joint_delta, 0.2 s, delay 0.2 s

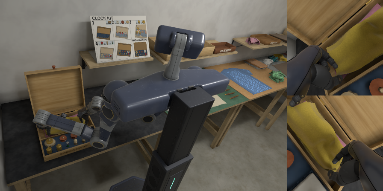R joints -51 42 -12 52 -15 -67 43, 440 242 43, -5 -2 -100, 93 36 -5, 9, tips 15 30 124, 15 64 125, 7 43 74, -10 41 66, -22 39 60. L joints 22 22 32 84 17 -84 -57, 442 453 44, -5 0 -100, -100 7 5, 9, tips 15 -30 124, 15 -64 125, 7 -44 75, -10 -41 65, -22 -40 59. Torso joints 616. Base. Camera -476 520 996, 64 -50 -59, -52 -84 15

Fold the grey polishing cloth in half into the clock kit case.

R503506496548492463489499t500500500i500499500m500501500r500500499l500500500 L501515498541506462515500t500501500i500500500m500500500r500501501l501501501
